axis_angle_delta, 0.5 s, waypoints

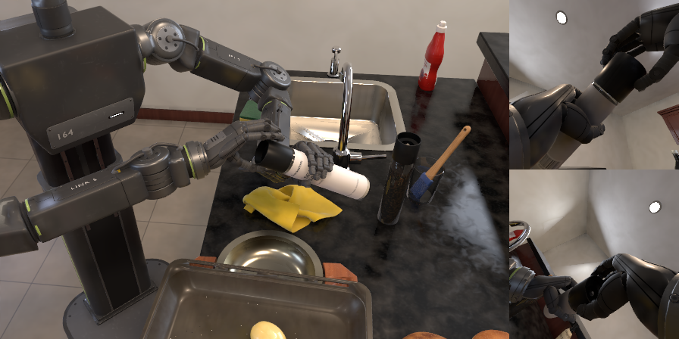R 502 176 291, 46 74 -49, -6 57 82, 50, tips 13 7 104, 17 67 105, 3 71 105, -11 73 102, -23 77 91. L 567 222 249, 89 -45 5, -14 -37 -92, 11, tips 13 -26 103, 17 -53 104, 3 -44 104, -10 -48 101, -22 -58 91. Camera 986 -248 795, -59 48 -65, 63 77 0

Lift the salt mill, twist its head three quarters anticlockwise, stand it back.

right position: 0.2 0.2 -0.2; rotation: 0.43 -0.48 -0.77 0.1; gripper: 4.3; thumb: -0.1 -0.1 0.0; index: 0.0 -0.6 0.0; middle: 0.0 -1.0 0.0; ring: 0.0 -1.0 0.0; little: 0.0 -1.0 0.1
left position: 0.0 -0.1 0.1; rotation: 0.98 -0.10 0.19 0.4; gripper: 0.0; thumb: 0.0 -2.5 -0.9; index: 0.0 1.3 -0.4; middle: 0.1 0.6 -0.3; ring: 0.0 0.3 -0.1; little: -0.1 0.1 0.0
